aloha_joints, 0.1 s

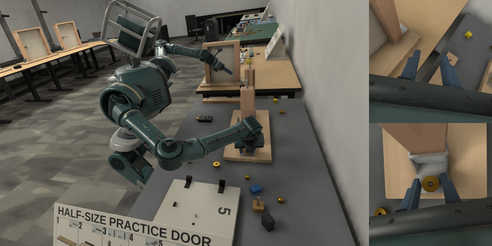R joints 68 34 -72 78 99 -77 -62, 520 -103 785, -10 50 -86, 98 17 -2, 37. L joints 58 120 -67 126 59 -38 56, 374 553 935, 70 31 -65, 41 -91 1, 38. Torso joints 282. Base. Camera 568 -900 1378, -32 82 -48, 95 29 -14
[1.004, 2.094, -1.175, 2.191, 1.028, -0.666, 0.979, 0.34, 1.191, 0.594, -1.254, 1.353, 1.721, -1.343, -1.085, 0.34, 0.282, 0.000, 0.000, 0.000]

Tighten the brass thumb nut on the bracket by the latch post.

[1.004, 2.094, -1.176, 2.190, 1.028, -0.664, 0.978, 0.34, 1.258, 0.404, -1.275, 1.037, 1.770, -1.630, -1.650, 0.34, 0.282, 0.000, 0.000, 0.000]
